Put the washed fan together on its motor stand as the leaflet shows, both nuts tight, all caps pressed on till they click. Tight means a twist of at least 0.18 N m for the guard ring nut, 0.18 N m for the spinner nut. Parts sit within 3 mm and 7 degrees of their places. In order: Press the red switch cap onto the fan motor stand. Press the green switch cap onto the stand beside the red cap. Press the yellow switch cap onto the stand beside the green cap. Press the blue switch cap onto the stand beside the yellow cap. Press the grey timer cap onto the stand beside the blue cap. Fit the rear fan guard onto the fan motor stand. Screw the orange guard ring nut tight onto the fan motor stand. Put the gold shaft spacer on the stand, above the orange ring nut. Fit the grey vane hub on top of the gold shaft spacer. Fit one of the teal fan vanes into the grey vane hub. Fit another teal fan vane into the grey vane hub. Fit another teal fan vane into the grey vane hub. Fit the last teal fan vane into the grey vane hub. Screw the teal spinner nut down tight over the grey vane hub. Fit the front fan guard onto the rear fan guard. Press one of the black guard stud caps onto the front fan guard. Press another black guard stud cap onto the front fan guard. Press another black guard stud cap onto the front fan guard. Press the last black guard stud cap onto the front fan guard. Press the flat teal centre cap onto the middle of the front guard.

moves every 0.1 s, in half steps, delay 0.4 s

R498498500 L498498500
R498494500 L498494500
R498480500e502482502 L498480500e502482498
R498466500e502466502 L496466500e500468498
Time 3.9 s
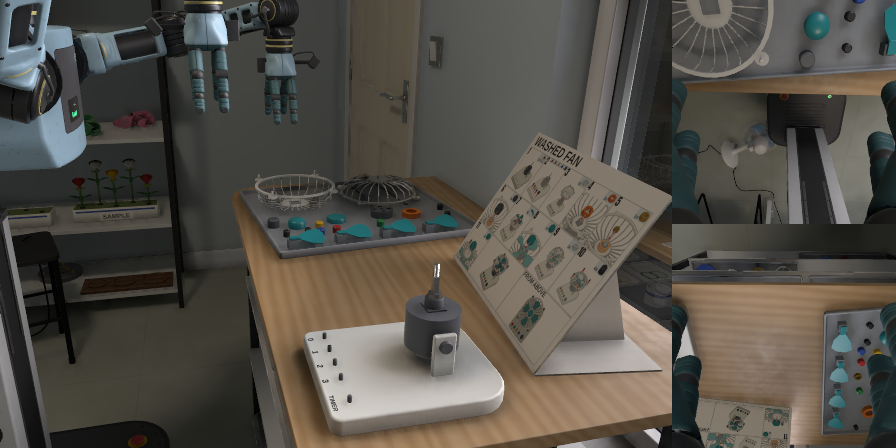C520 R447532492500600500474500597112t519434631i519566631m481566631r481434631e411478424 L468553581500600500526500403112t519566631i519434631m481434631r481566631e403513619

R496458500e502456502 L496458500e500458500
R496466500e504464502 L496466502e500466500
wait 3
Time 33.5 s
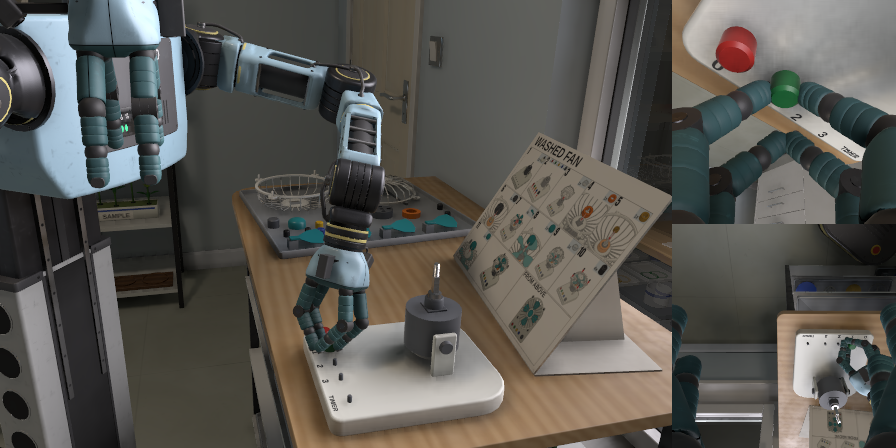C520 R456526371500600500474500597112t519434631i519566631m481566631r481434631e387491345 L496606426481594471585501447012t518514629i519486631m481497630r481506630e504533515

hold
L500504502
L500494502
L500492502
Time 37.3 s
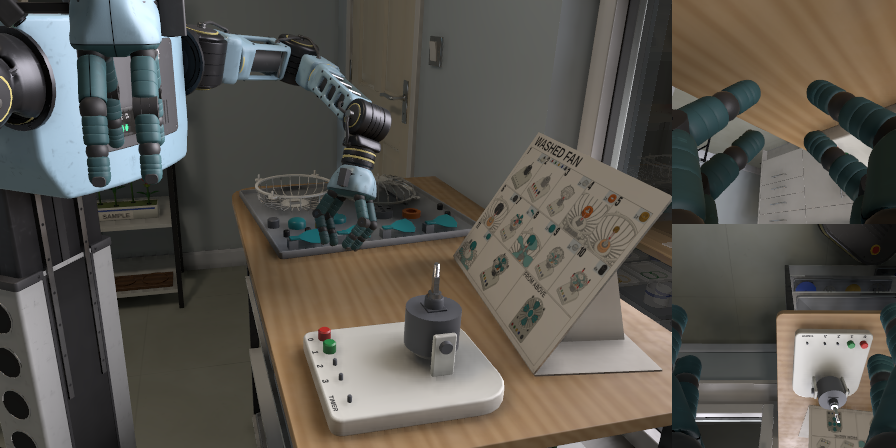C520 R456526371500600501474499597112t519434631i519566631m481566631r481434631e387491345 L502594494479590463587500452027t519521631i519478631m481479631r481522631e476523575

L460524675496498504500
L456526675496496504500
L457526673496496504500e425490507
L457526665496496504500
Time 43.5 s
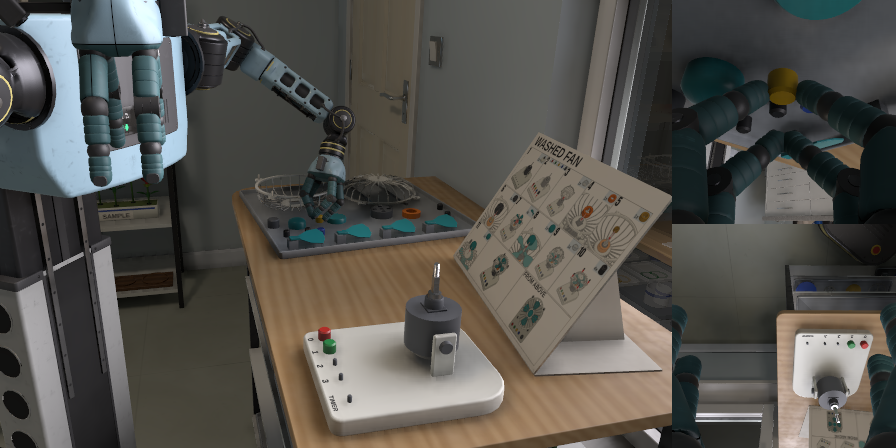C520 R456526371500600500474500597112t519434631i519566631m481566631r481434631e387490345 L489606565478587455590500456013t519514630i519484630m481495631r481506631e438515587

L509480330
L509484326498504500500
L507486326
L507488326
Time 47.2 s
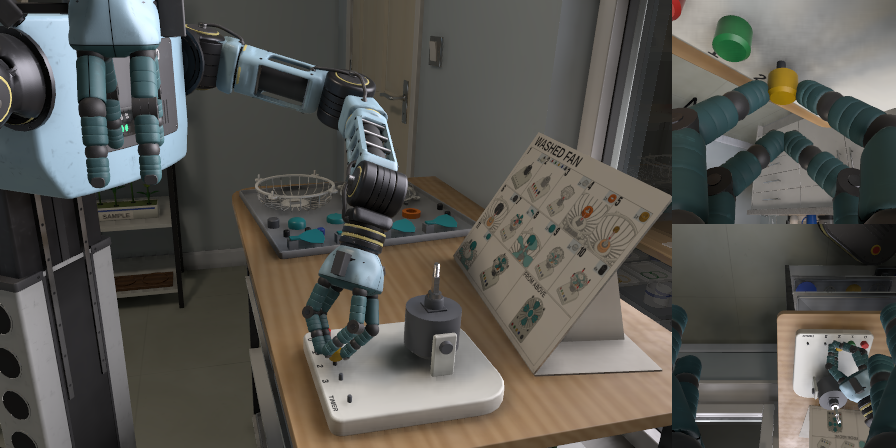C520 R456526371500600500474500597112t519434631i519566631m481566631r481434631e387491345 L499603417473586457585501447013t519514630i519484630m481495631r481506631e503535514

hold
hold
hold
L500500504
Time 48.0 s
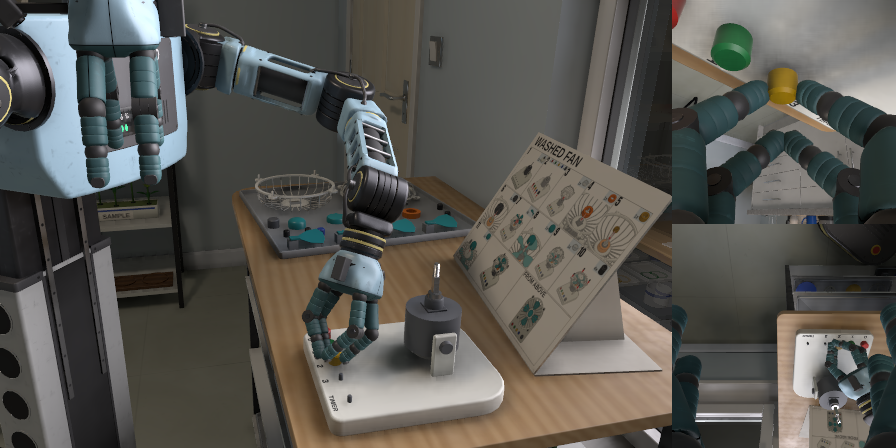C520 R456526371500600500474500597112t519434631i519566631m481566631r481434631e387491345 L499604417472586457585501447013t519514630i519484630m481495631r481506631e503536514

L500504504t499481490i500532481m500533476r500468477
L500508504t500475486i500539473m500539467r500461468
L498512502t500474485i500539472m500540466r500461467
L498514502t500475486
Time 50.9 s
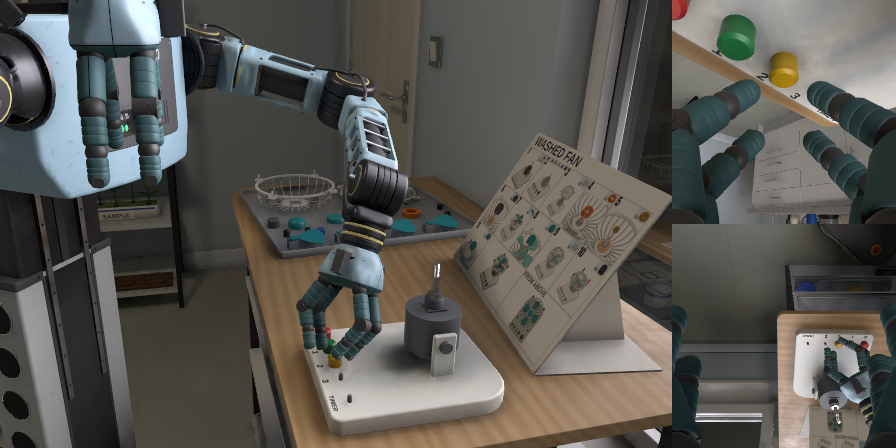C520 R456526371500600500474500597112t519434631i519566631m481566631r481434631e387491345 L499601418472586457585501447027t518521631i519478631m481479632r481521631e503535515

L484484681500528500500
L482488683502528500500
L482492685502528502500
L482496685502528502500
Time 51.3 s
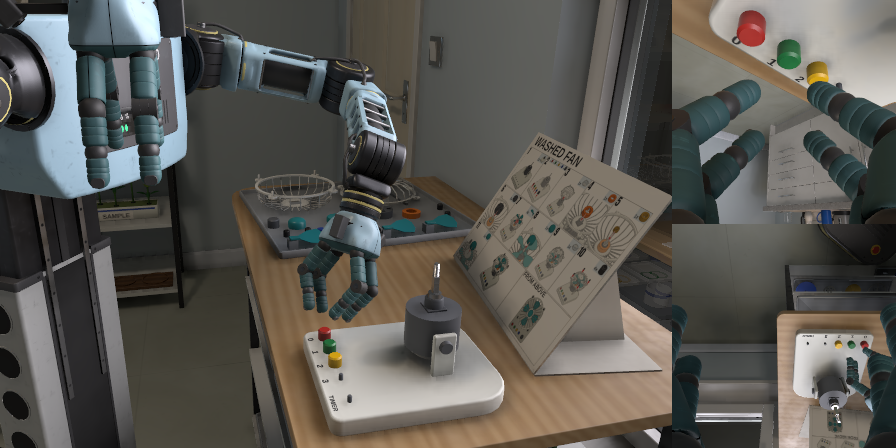C520 R456526371500600501474499597112t519434631i519566631m481566631r481434631e387491345 L498594433470586459581500442027t518521631i519478631m481479632r481521631e503531531

L482498685502528502500
L482500683502528502500
L482502683502528502500
L484506683502528502500
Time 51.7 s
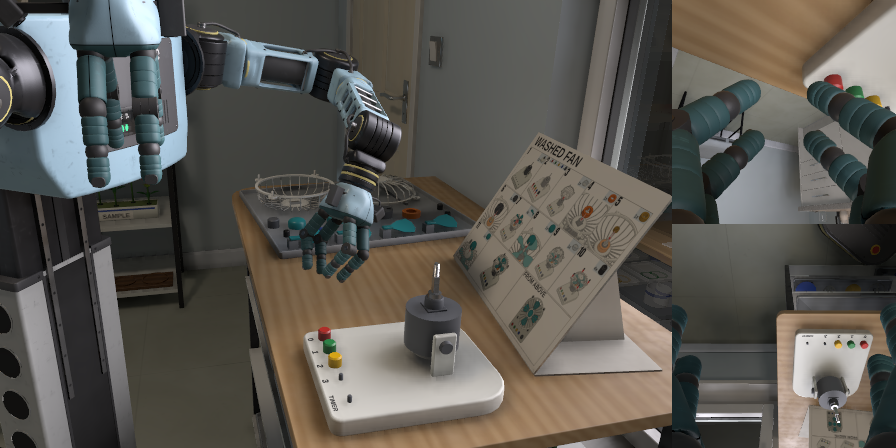C520 R456526371500600501474499597112t519434631i519566631m481566631r481434631e387491345 L496592461466586463573499431027t518521631i519478631m481479632r481521631e495528553

L484508685502528500500
L484510685502528500500
L482512685502528500500
L482514685502526500500e410476537
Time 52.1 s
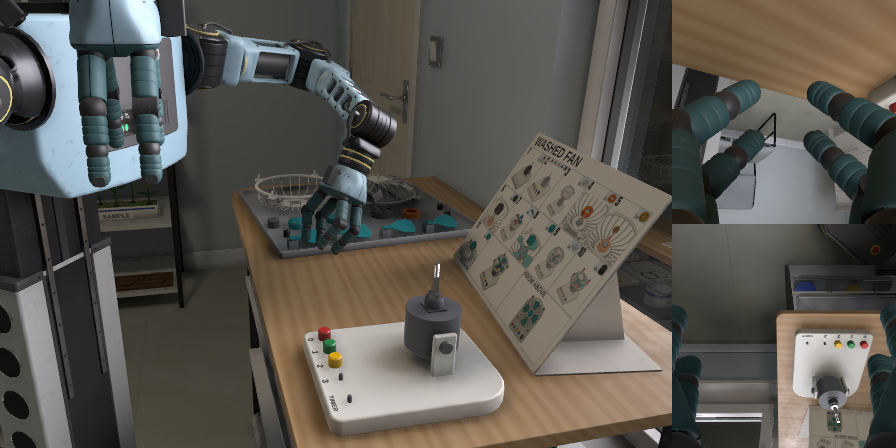C520 R456526371500600501474499597112t519434631i519566631m481566631r481434631e387491345 L494592488461586468562499422027t518521631i519478631m481479632r481521631e480524571

L482518683502526500500e419482528
L484522681502526500500e432486521
L483528667502526500500e446490515
L486536643502522500500
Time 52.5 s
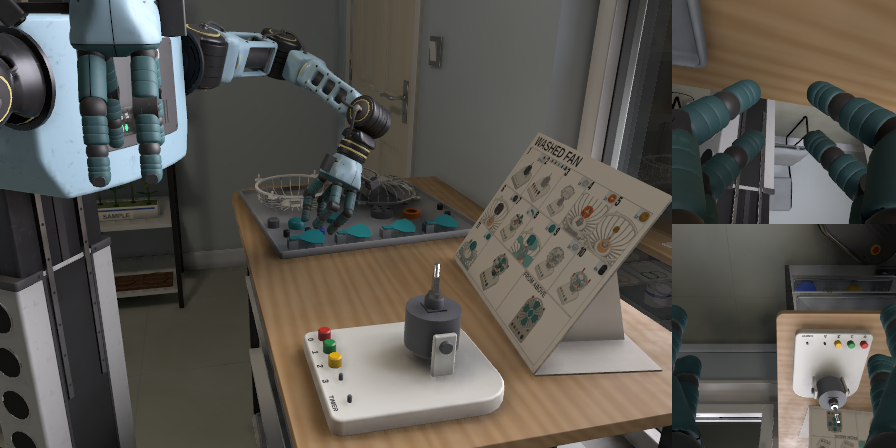C520 R456526371500600500474500597112t519434631i519566631m481566631r481434631e387490345 L492593516457586473551499414027t518521631i519478631m481479632r481521631e464520581

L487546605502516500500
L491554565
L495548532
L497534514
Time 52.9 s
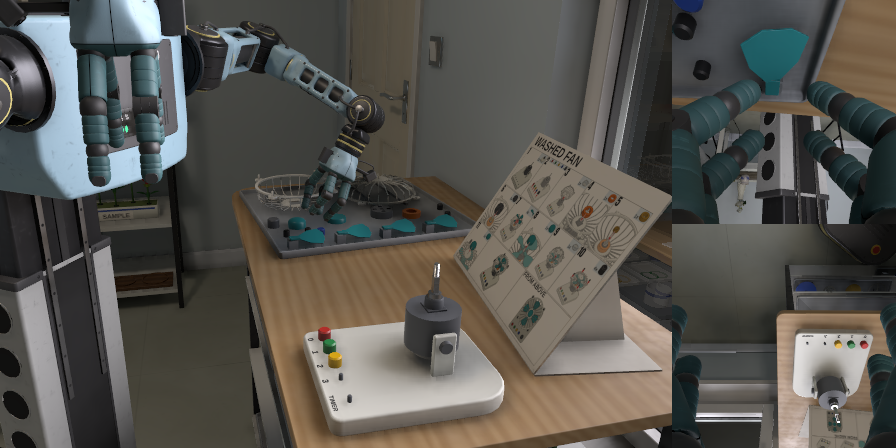C520 R456526371500600500474500597112t519434631i519566631m481566631r481434631e387491345 L490596543455587479540499408027t518521631i519478631m481479632r481521631e452517585

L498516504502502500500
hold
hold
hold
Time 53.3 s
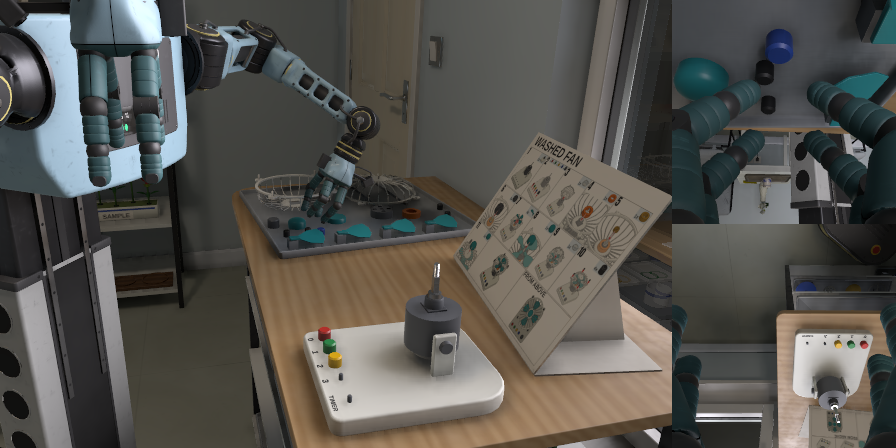C520 R456526371500600500474500597112t519434631i519566631m481566631r481434631e387490345 L489603556453586482534499406027t518521631i519478631m481479632r481521631e452517585

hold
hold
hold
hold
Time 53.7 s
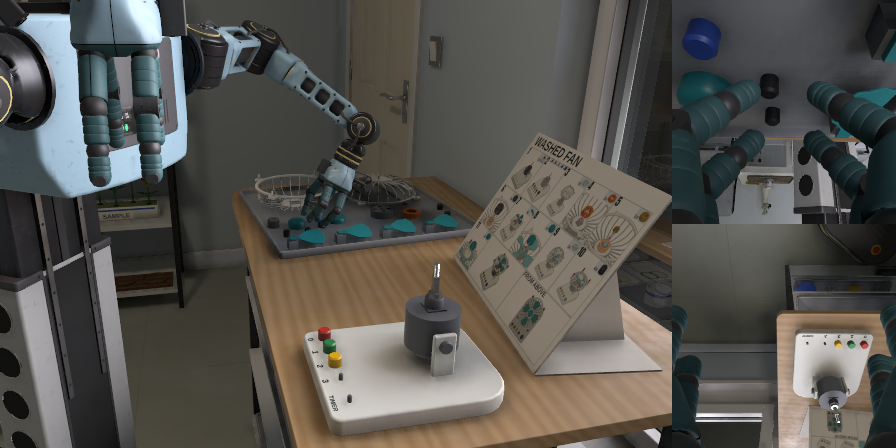C520 R456526371500600500474500597112t519434631i519566631m481566631r481434631e387490345 L488606556452586483533500406027t518521631i519478631m481479632r481521631e453517585

L498498498
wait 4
L497486510
L498474522
L499476550
L501486570
L501506572
L500520556
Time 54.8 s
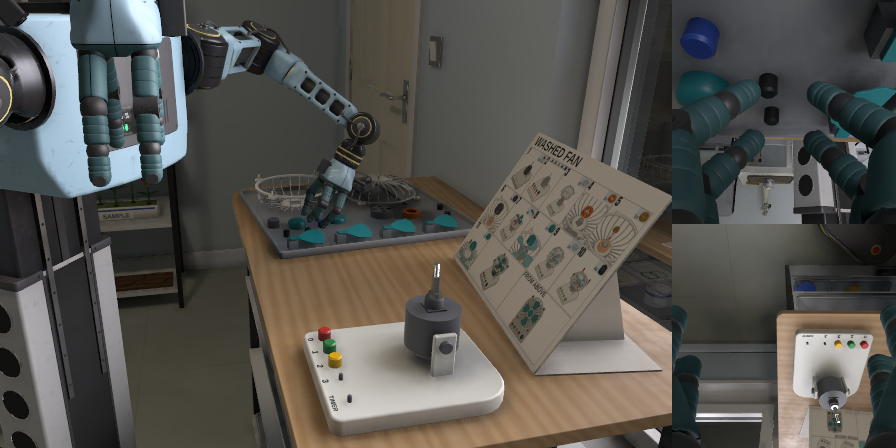C520 R456526371500600500474500597112t519434631i519566631m481566631r481434631e387490345 L489605556452586483533500406027t518521631i519478631m481479632r481521631e453517585

L499522532
hold
L497506506
hold
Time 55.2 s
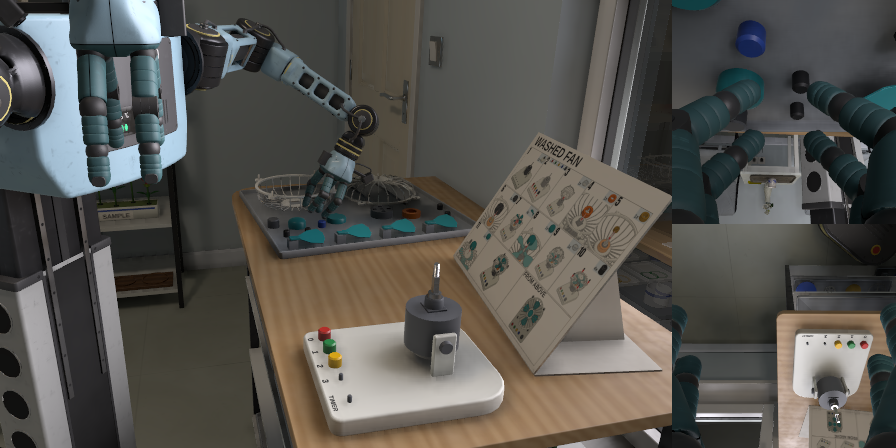C520 R456526371500600500474500597112t519434631i519566631m481566631r481434631e387490345 L489603565453586483533500406027t518521631i519478631m481479632r481521631e450516586

hold
hold
L498518500
L496534500
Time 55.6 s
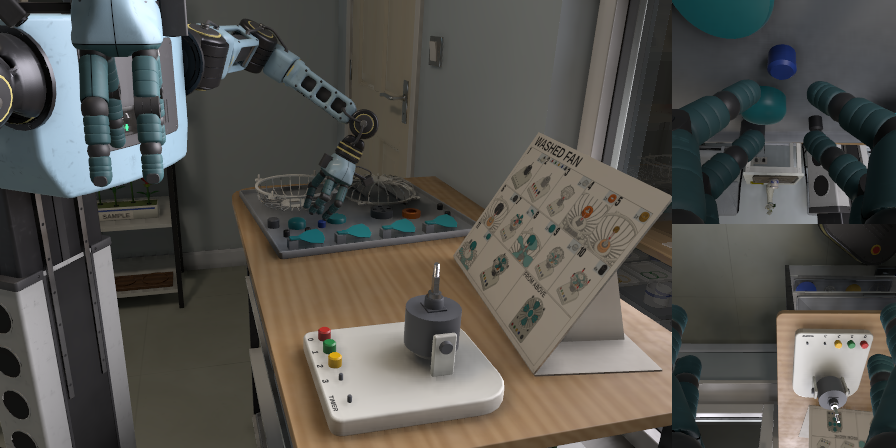C520 R456526371500600500474500597112t519434631i519566631m481566631r481434631e387490345 L489606569452586483533500406027t518521631i519478631m481479632r481521631e451516585

L496536502
hold
hold
hold
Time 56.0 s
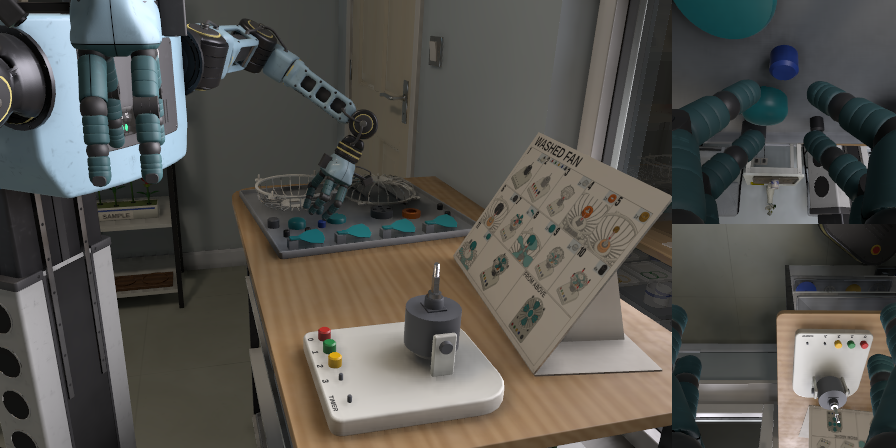C520 R456526371500600500474500597112t519434631i519566631m481566631r481434631e387490345 L489606569453586483533500406027t518521631i519478631m481479632r481521631e452516585

hold
hold
Lt500496501i500505500m500506500r500495500
L498498498
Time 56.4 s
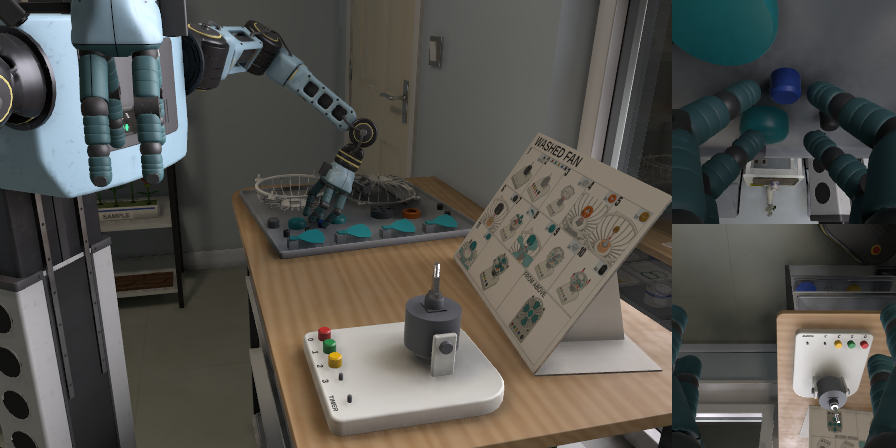C520 R456526371500600500474500597112t519434631i519566631m481566631r481434631e387490345 L489611569452586483533500406027t518521631i519478631m481479632r481521631e454517585

Lt500495500i500505500m500506499r500495500
L498498498t500494500i500505500m500506500r500495500
Lt500494500i500505500m500506500r500495500
Lt500499500i500501500m500505500r500495500
Lm500506500r500495500
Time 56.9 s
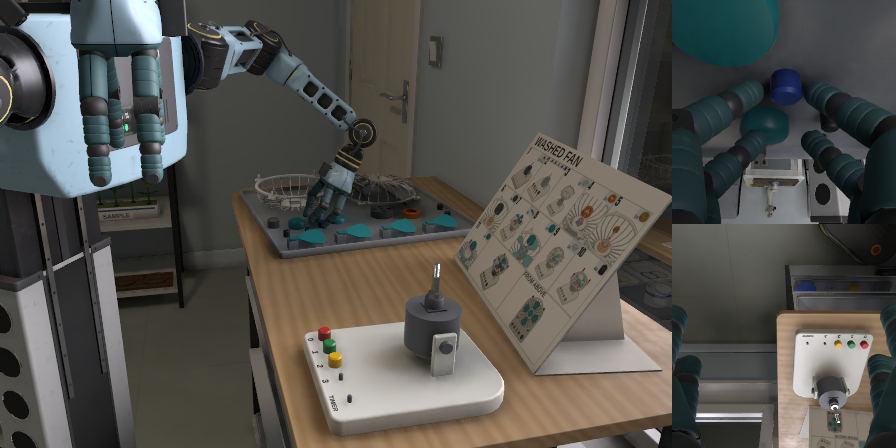C520 R456526371500600500474500597112t519434631i519566631m481566631r481434631e387490345 L489611569452586483533500406021t518519631i519481631m481482632r481519631e454517585

Lm500506500r500495500
Lm500506500r500495500
Lr500495500
Lt500498499i500503499m500502499r500498499
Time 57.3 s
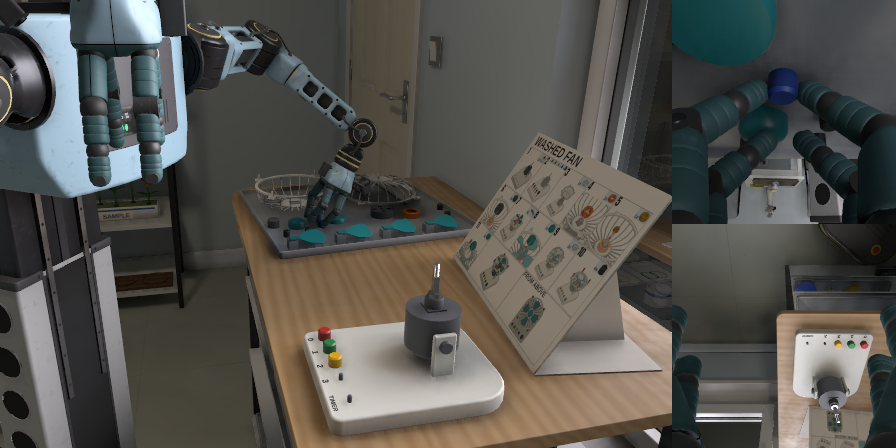C520 R456526371500600500474500597112t519434631i519566631m481566631r481434631e387490345 L489611569453586483533500406015t518515632i519483632m481489631r481513631e454517585

Lt500494498i500509497m500507496r500493497
Lt500490496i500515494m500513493r500488493
Lt500488495i500518492m500516491r500484492
Lr500485492
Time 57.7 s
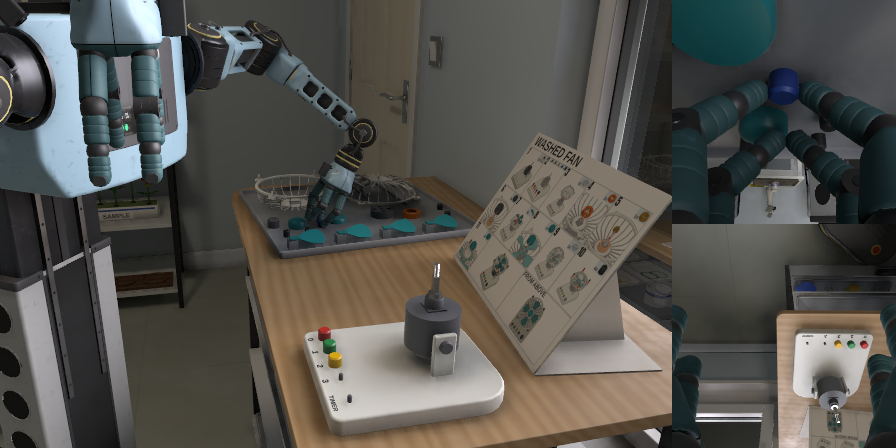C520 R456526371500600500474500597112t519434631i519566631m481566631r481434631e387490345 L489611569453586483533500406017t518516632i519483632m481494632r481509632e454517585

Li500517493
hold
hold
hold
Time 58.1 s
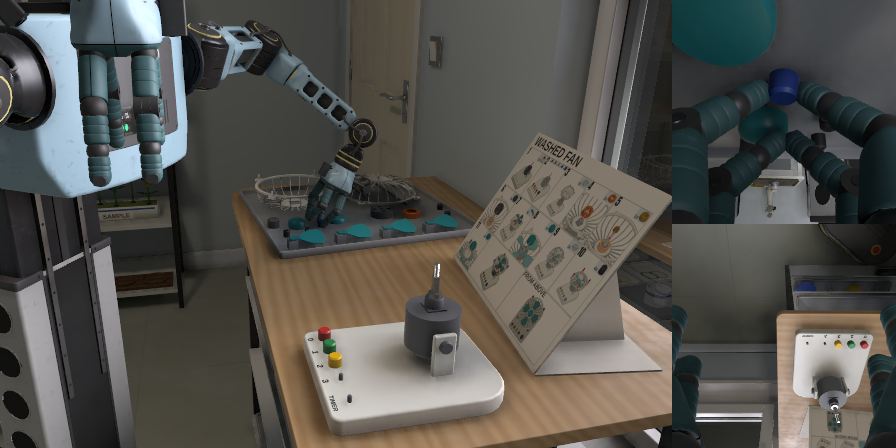C520 R456526371500600500474500597112t519434631i519566631m481566631r481434631e387490345 L489611569453586483533500406013t518514631i519485631m481496630r481507630e454517585

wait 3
L498474500
L499450494
L501434470500496498500
L502434440500492500500e475496506
L506444396500488500500
L508454360500484500500
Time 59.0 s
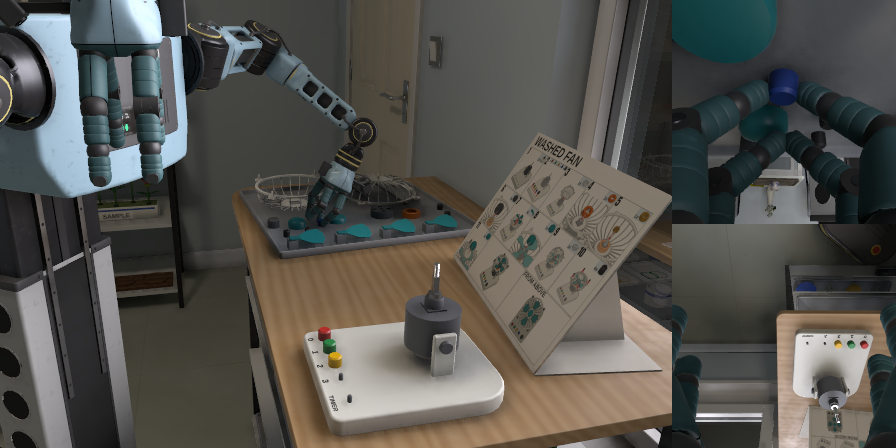C520 R456526371500600500474500597112t519434631i519566631m481566631r481434631e387490345 L489609569452586483533500406013t518514630i519485631m481496630r481507630e454517585

L510464336500480500500
L510472322500478502500
L510478318498476502500
L509484314498476502500
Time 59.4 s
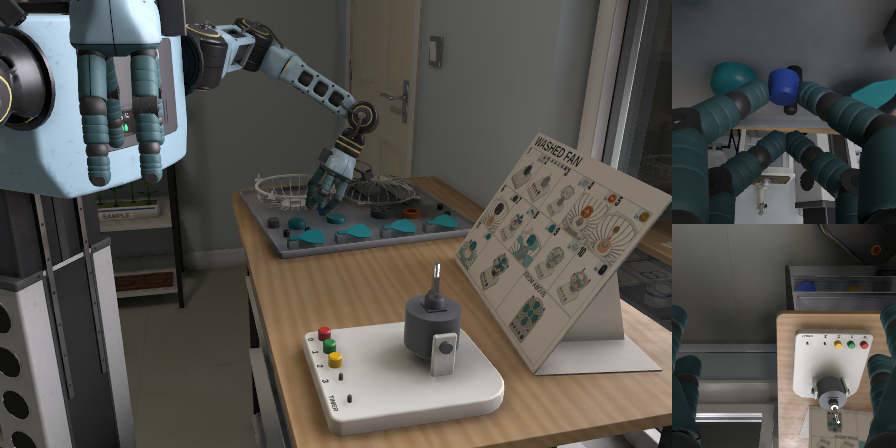C520 R456526371500600500474500597112t519434631i519566631m481566631r481434631e387490345 L490600560454587482536500407013t518514630i519485631m481496630r481507630e449516586

L509486314498476500500
L509488314498476500500
L509490314498476500500e602528448
L509492314496476500500e607524434
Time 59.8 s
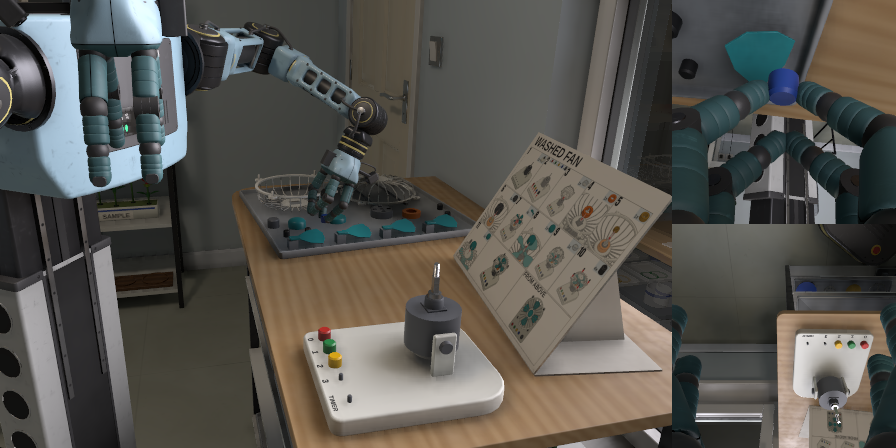C520 R456526371500600500474500597112t519434631i519566631m481566631r481434631e387490345 L492596534456587478546501411013t518514630i519485631m481496630r481507630e456517584

L511494314496476500500
L511496314498476500500
L511500314498476500500
L511502312498476498500
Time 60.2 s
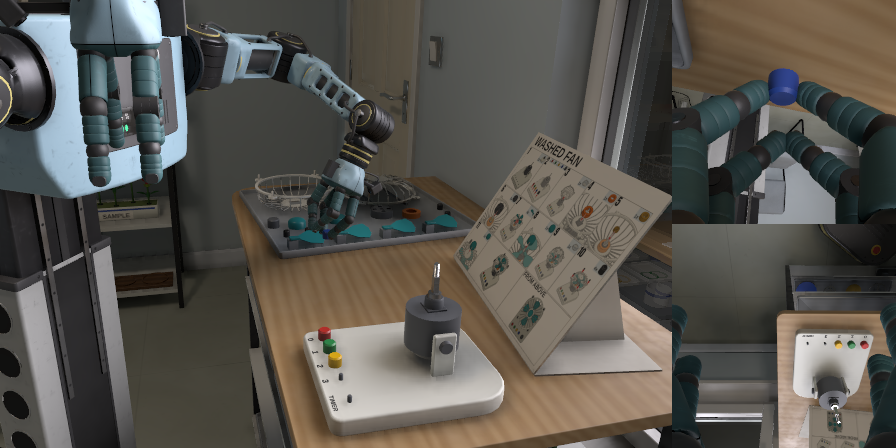C520 R456526371500600500474500597112t519434631i519566631m481566631r481434631e387490345 L493594506458587473556501417013t518514630i519485631m481496630r481507630e469522579

L509504314496476498500
L509504314496476498500e578520361
L509506314496476498500
L511508314498476498500
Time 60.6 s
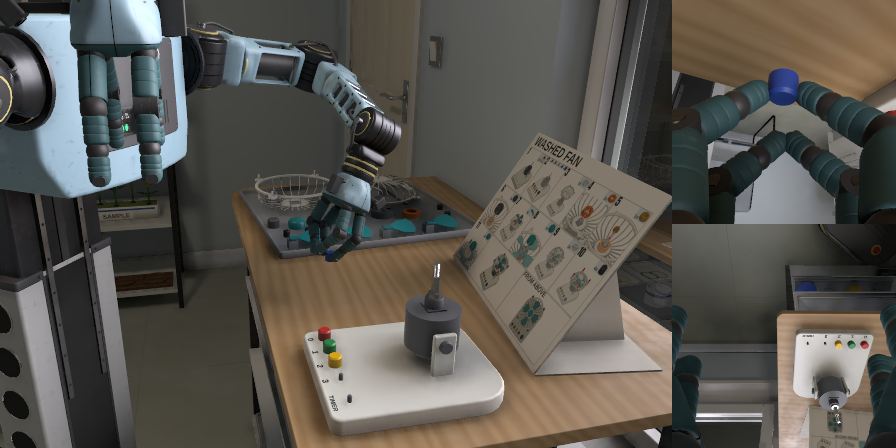C520 R456526371500600500474500597112t519434631i519566631m481566631r481434631e387490345 L496594478462587468566501424013t518514630i519485631m481496630r481507630e486525565

L511510314498476498500
L510510316498476500500
L509512326498476498500t500490497
L508514342496478498500
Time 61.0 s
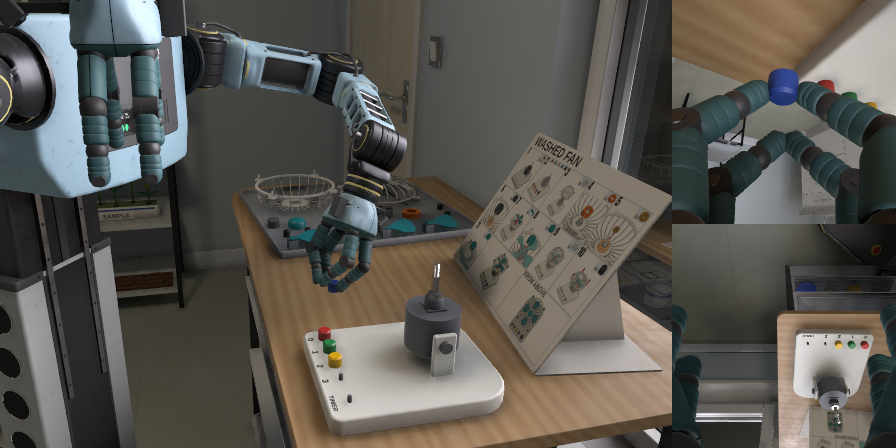C520 R456526371500600500474500597112t519434631i519566631m481566631r481434631e387490345 L498595450466587464574501432013t518514630i519485631m481496630r481507630e499529545

L504520380
L502524418496488498500
L503520454
hold
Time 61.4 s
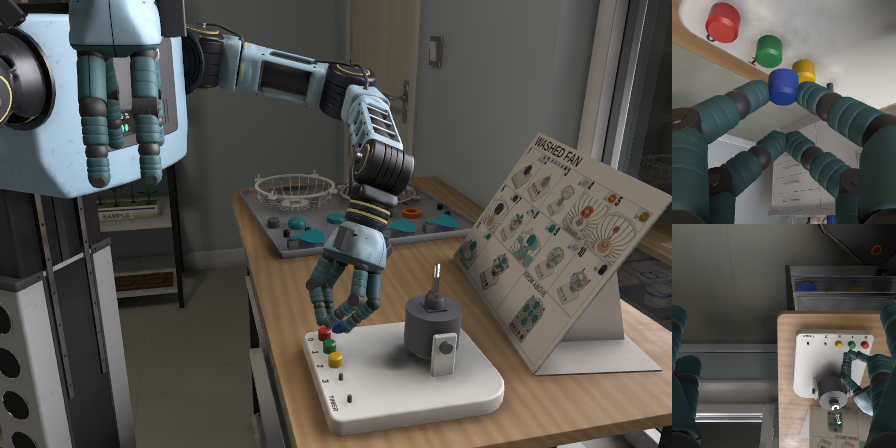C520 R456526371500600500474500597112t519434631i519566631m481566631r481434631e387490345 L500597422470587461581502441013t518514631i519485631m481496630r481507630e504532521

L501506494
hold
hold
hold
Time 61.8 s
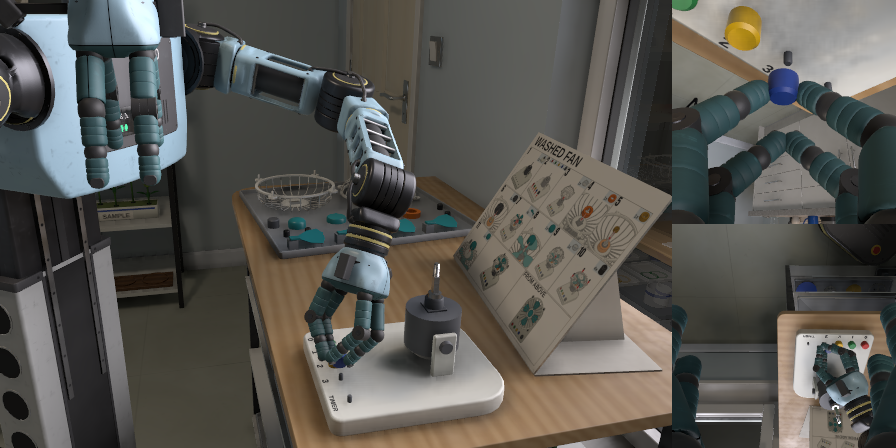C520 R456526371500600500474500597112t519434631i519566631m481566631r481434631e387490345 L500600409473587458584501446013t518514631i519485631m481496630r481507630e502535507

hold
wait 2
L499498506
hold
hold
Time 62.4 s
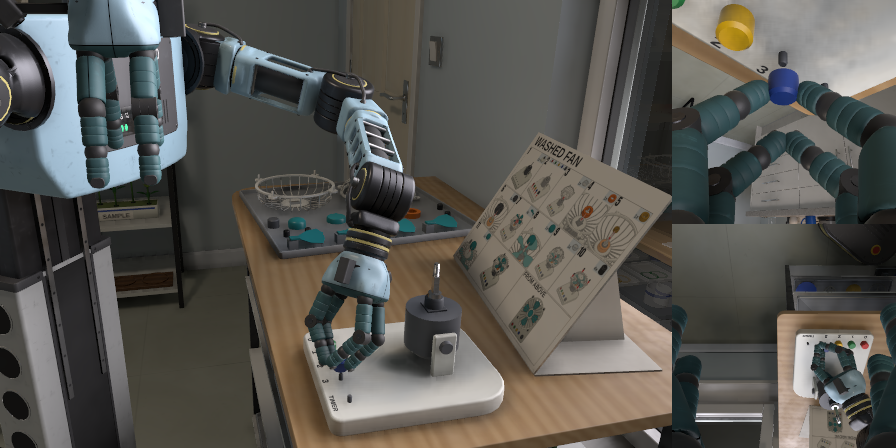C520 R456526371500600500474500597112t519434631i519566631m481566631r481434631e387490345 L500601409473587458585500447013t518514631i519485631m481496630r481507630e502535506

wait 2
L500504504500500502500
L500508504
L500512504500500504500
L500512504500500502500
L500514504
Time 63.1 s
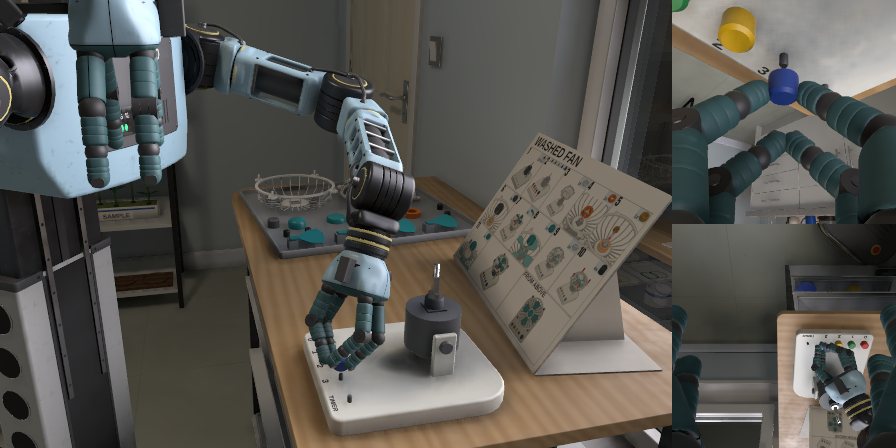C520 R456526371500600500474500597112t519434631i519566631m481566631r481434631e387490345 L500601409473587458585500447013t518514631i519485631m481496630r481507630e502535506

L500514502
hold
L498506502
hold
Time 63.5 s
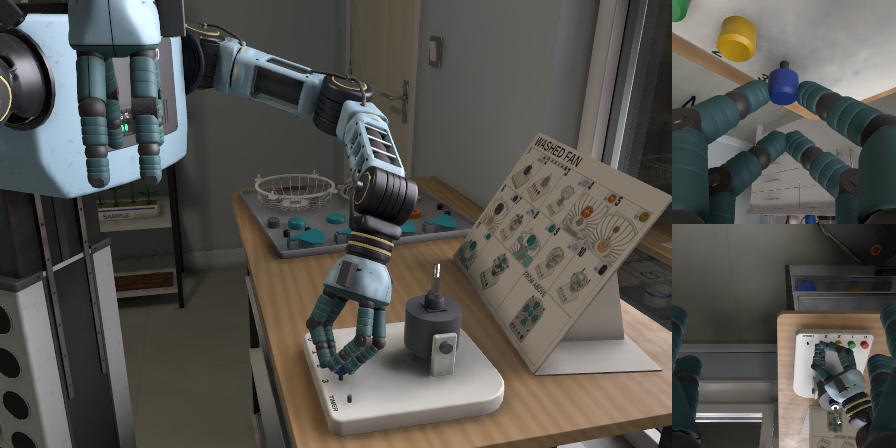C520 R456526371500600500474500597112t519434631i519566631m481566631r481434631e387490345 L501603409472586457585501447013t518514631i519485631m481496630r481507630e502536506

hold
hold
L500500504t500487494i500522490m500519489r500482490
L500504504t501478488i500534480m500530478r500470479
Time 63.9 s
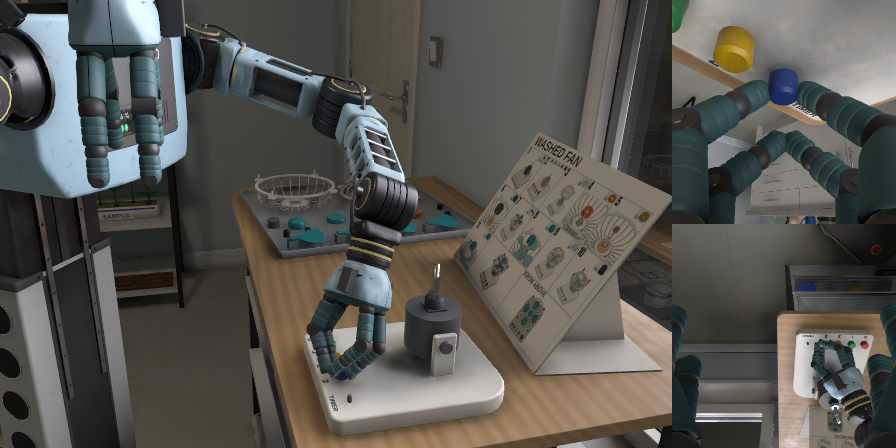C520 R456526371500600500474500597112t519434631i519566631m481566631r481434631e387490345 L501604409472586458585501447013t518514631i519485631m481496630r481507630e501537505

L500508502t501472483i500541471m500537469r500463470
L498510502
L498514504i500542470
L498514504t499474485m500536469
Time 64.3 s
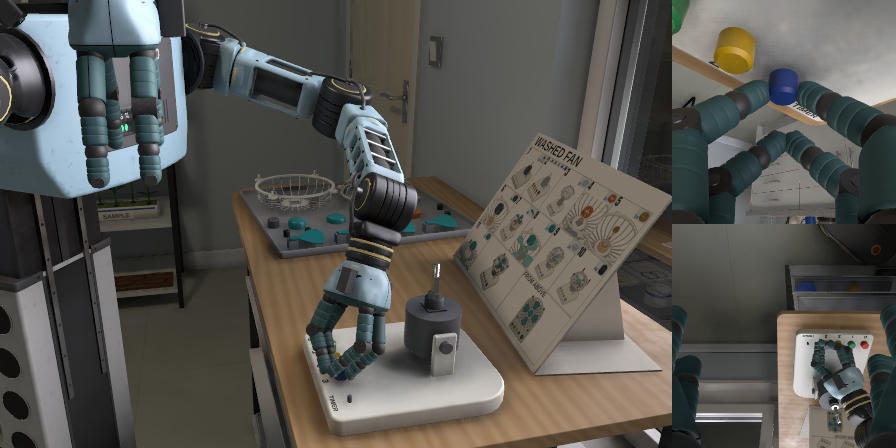C520 R456526371500600500474500597112t519434631i519566631m481566631r481434631e387490345 L501605409472586458585501447013t518514631i519485631m481496630r481507630e501537505

L500514504
hold
L500502504
L500492504
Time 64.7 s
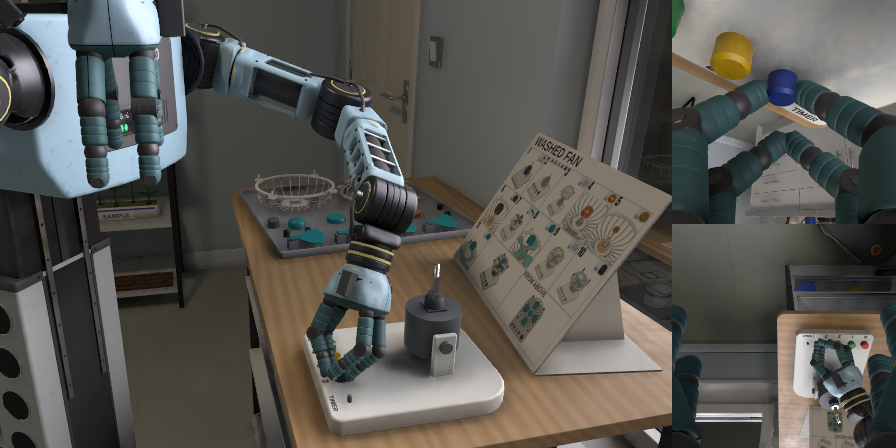C520 R456526371500600500474500597112t519434631i519566631m481566631r481434631e387490345 L501606409472586457585501447011t519512630i519485631m481497630r481506630e501538505

L498490504
hold
L498492504
hold
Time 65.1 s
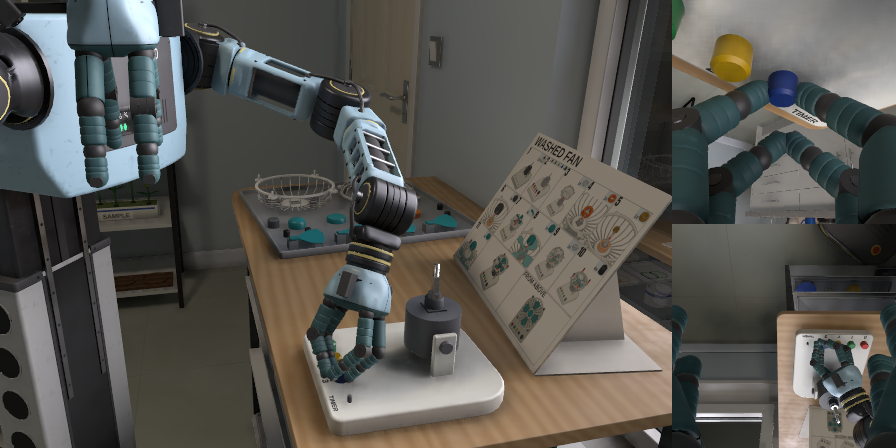C520 R456526371500600500474500597112t519434631i519566631m481566631r481434631e387490345 L501606409472586458585501447011t518513630i519485631m481497630r481506630e501538505

hold
hold
Lt500486494i500524488m500521487r500479488
Lt499500500i500501500m500500499r500501500
Lt500502500i500498500m500498500r500502500
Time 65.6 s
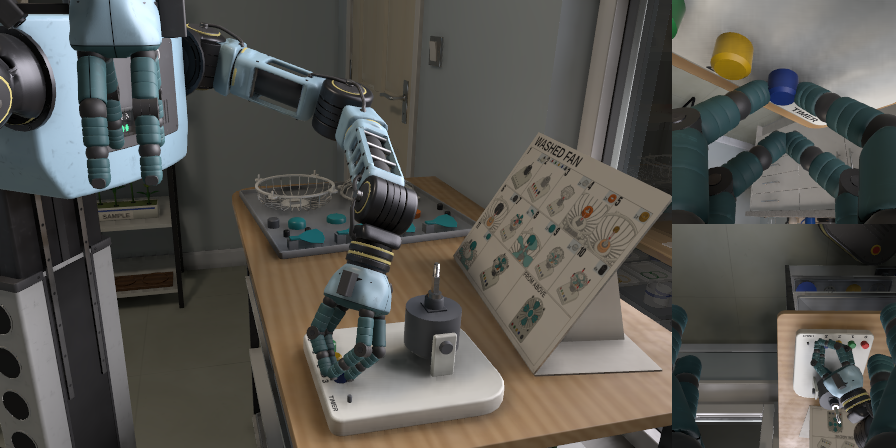C520 R456526371500600500474499597112t519434631i519566631m481566631r481434631e387490345 L501605409472586458585501447011t518513630i519485631m481497630r481506630e501538505

Lt500504500i500496500m500496500r500504500
Lt500510499i500490499m500484500r500513500
Lt501515500i500487500m500481501r500516501
Lt501509501i500493500
Lt501503501m500490500r500509500
hold
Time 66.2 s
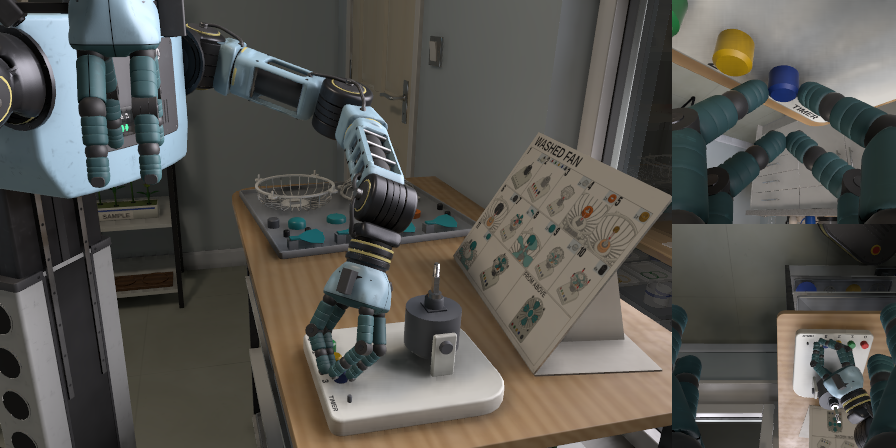C520 R456526371500600500474500597112t519434631i519566631m481566631r481434631e386490345 L501605409472586457585501447017t518516631i519483631m481494630r481509630e501538506

hold
L498486504m500499500r500501500
L500462504
L498446522500504500500
